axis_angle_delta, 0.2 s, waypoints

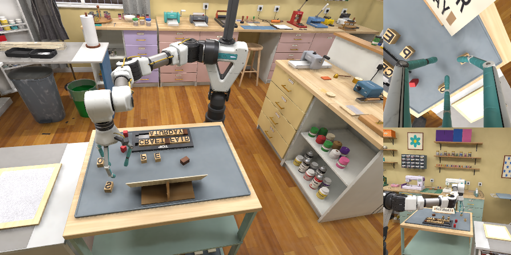R 712 -425 67, 3 3 -100, 59 -81 0, 61, tips 0 -36 199, 32 19 200, -32 18 200. Base. Camera 1223 -127 721, -78 -2 -63, -8 99 6

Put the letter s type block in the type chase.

position: 3.2 -0.5 -0.4; rotation: -0.01 -0.01 -1.00 24.4; gripper: 6.0; thumb: 0.0 0.0 0.0; index: 0.0 0.0 0.0; middle: 0.0 0.0 0.0
base: 0.0 0.0 0.0
